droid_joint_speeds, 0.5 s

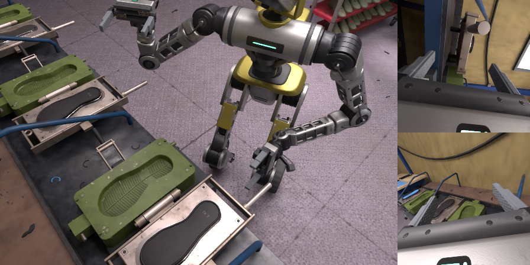R joints 14 46 59 144 -98 87 10, 337 -350 448, 97 24 -7, 24 -97 2, 110. L joints -17 29 -43 112 -101 -37 20, 377 96 51, 97 -23 7, -7 -1 100, 110. Torso joints 269. Camera 898 159 876, -57 -28 -77, -44 90 0

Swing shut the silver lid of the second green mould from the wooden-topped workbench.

[0.00, 0.00, 0.00, 0.00, 0.00, 0.00, 0.00, 0.00, -0.07, -0.10, 0.25, 0.12, 0.68, 0.07, -0.07, 0.00, 0.000]
